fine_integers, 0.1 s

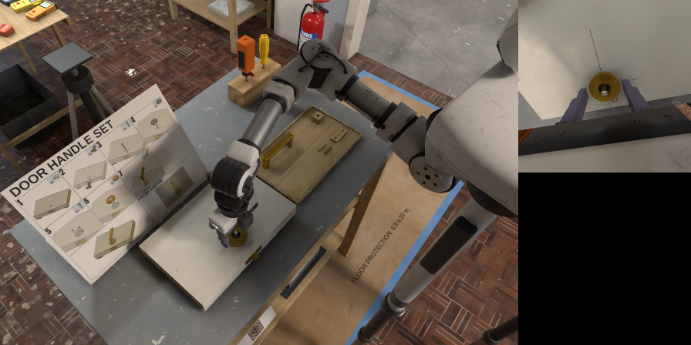R 466 411 82, 0 1 -100, 16 -99 -1, 63. Base. Camera 92 652 926, 45 -38 -81, -64 -77 0
46594,41062,8222,-31242,-2548,-55,6259,0,0,0

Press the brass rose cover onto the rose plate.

46522,41125,8549,-31238,-2544,-29,6259,-9,1,0
